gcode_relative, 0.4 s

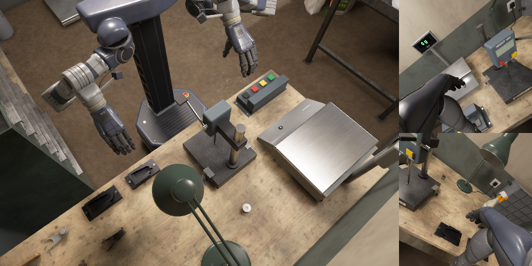R 437 -403 1109, 4 4 -100, 100 -5 3, 96, tips 15 -12 123, 21 106 124, 4 106 125, -13 107 122, -28 104 102. L 485 51 1180, 6 -7 -100, -100 4 -7, 96, tips 15 12 123, 21 -106 124, 4 -106 125, -13 -107 122, -28 -104 102. Camera 936 -450 1938, -37 27 -89, 62 78 -2

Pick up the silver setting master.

T1 G91 G1 X0.4 Y0.3 Z-30.9
T2 G91 G1 X-0.1 Y-0.5 Z-31.1
